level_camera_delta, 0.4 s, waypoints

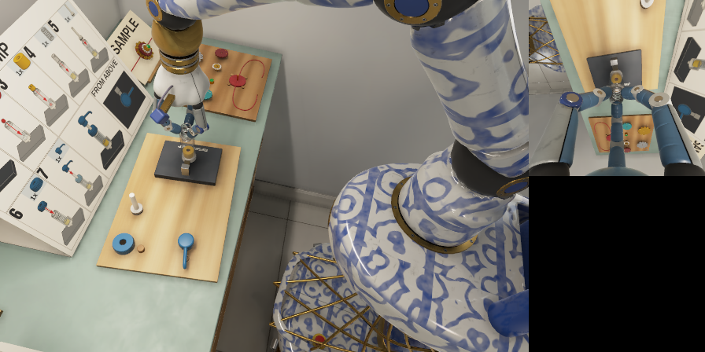R -89 519 457, 0 100 0, -72 0 69, 16, tips 0 -17 146, 14 8 146, -13 8 146. Base. Camera 653, 10 82 56, 99 -12 0

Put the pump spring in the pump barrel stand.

R500500500500500500504t500497501i502501500m498501500
